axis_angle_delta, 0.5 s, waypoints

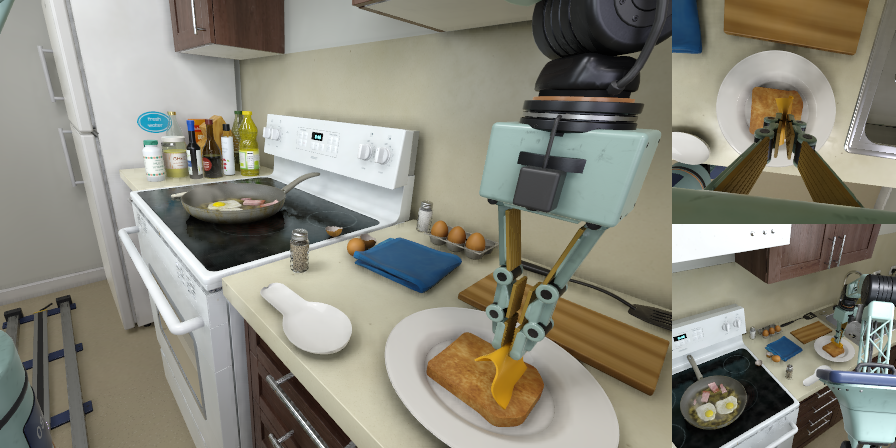R 629 -553 1007, 1 0 -100, 0 -100 0, 7. Base. Camera 251 -646 1259, 62 70 -35, 75 -65 4

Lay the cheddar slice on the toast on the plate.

position: 0.0 3.2 -2.9; rotation: 0.22 0.97 0.02 0.6; gripper: 0.8
base: 0.0 0.0 0.0
